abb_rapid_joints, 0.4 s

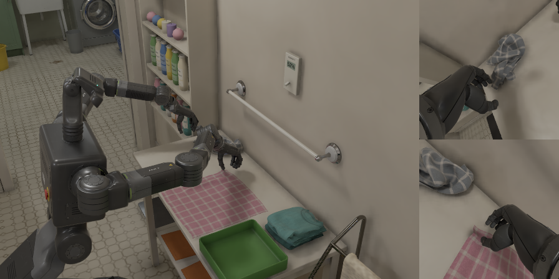R joints 93 -5 -93 51 55 -62 59, 670 87 784, 0 0 -100, 100 10 0, 32, tips 15 23 124, 21 70 126, 4 71 126, -13 71 122, -28 72 109. L joints 116 61 -120 84 86 -40 22, 615 397 825, 0 0 -100, -100 9 0, 45, tips 15 -17 124, 21 -77 125, 4 -77 125, -13 -77 122, -28 -79 109. Torso joints 183. Base. Camera -72 -1310 1841, 37 78 -50, 90 -44 -2
T_ROB_R: MoveAbsJ [92.5,-4.7,-92.6,50.5,54.6,-62.2,59.4], vmax, fine, tool0;
T_ROB_R: g_MoveTo 31.9;
T_ROB_R: Set_thumb [15.5,23.5,124.4];
T_ROB_R: Set_index [21.1,70.0,125.6];
T_ROB_R: Set_middle [3.9,70.7,125.7];
T_ROB_R: Set_ring [-12.6,70.7,121.7];
T_ROB_R: Set_little [-28.0,72.4,109.0];
T_ROB_L: MoveAbsJ [116.0,60.9,-120.1,84.2,86.1,-40.1,22.3], vmax, fine, tool0;
T_ROB_L: g_MoveTo 45.2;
T_ROB_L: Set_thumb [15.1,-16.5,124.3];
T_ROB_L: Set_index [21.1,-76.7,125.1];
T_ROB_L: Set_middle [3.8,-76.8,125.5];
T_ROB_L: Set_ring [-12.8,-76.7,121.9];
T_ROB_L: Set_little [-28.0,-78.7,109.4];
Set_torso [182.7];
Set_base [0.0,0.0,0.0];

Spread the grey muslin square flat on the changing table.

T_ROB_R: MoveAbsJ [92.5,-4.7,-92.5,50.5,54.6,-62.2,59.4], vmax, fine, tool0;
T_ROB_R: g_MoveTo 32.6;
T_ROB_R: Set_thumb [15.3,23.4,124.3];
T_ROB_R: Set_index [21.0,69.3,125.6];
T_ROB_R: Set_middle [3.9,70.1,125.7];
T_ROB_R: Set_ring [-12.6,70.6,121.7];
T_ROB_R: Set_little [-27.9,71.8,109.0];
T_ROB_L: MoveAbsJ [116.0,61.0,-120.1,84.3,86.0,-40.1,22.4], vmax, fine, tool0;
T_ROB_L: g_MoveTo 69.7;
T_ROB_L: Set_thumb [15.0,11.8,123.2];
T_ROB_L: Set_index [15.0,-105.2,123.7];
T_ROB_L: Set_middle [6.1,-43.5,78.2];
T_ROB_L: Set_ring [-10.8,-39.0,74.3];
T_ROB_L: Set_little [-21.0,-39.1,73.2];
Set_base [0.1,0.2,0.0];
